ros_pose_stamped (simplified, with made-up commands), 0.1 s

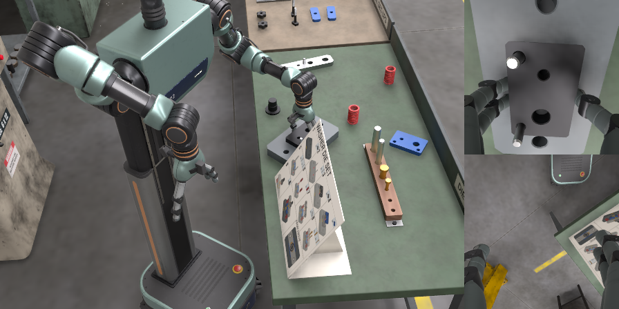R 396 -334 1359, 0 1 -100, 0 100 1, 126, tips 0 -75 146, 12 74 147, -12 74 147. L 337 365 974, 2 0 -100, -98 20 -2, 70, tips 0 45 144, 12 -43 146, -12 -42 146. Base. Camera 1019 -982 2358, -43 57 -70, 83 55 -7
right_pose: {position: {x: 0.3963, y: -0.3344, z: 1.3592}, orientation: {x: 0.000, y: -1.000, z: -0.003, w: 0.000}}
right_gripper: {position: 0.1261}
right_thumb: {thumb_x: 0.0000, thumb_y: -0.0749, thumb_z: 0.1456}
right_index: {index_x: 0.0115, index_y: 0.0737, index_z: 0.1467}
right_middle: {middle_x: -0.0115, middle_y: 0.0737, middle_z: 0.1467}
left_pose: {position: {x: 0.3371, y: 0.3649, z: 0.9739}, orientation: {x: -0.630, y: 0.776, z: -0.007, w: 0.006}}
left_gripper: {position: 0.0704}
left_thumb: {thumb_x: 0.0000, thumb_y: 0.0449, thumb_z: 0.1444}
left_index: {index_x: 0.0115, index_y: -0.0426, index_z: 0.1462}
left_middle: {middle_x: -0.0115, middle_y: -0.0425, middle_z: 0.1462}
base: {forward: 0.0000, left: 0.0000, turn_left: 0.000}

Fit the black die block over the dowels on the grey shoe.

right_pose: {position: {x: 0.3970, y: -0.3331, z: 1.3600}, orientation: {x: 0.000, y: -1.000, z: -0.002, w: 0.000}}
right_index: {index_x: 0.0115, index_y: 0.0736, index_z: 0.1468}
right_middle: {middle_x: -0.0115, middle_y: 0.0736, middle_z: 0.1468}
left_pose: {position: {x: 0.3371, y: 0.3638, z: 0.9733}, orientation: {x: -0.632, y: 0.775, z: -0.007, w: 0.003}}
left_gripper: {position: 0.0562}
left_thumb: {thumb_x: 0.0000, thumb_y: 0.0349, thumb_z: 0.1444}
left_index: {index_x: 0.0115, index_y: -0.0346, index_z: 0.1462}
left_middle: {middle_x: -0.0115, middle_y: -0.0345, middle_z: 0.1462}
base: {forward: 0.0000, left: 0.0001, turn_left: 0.000}
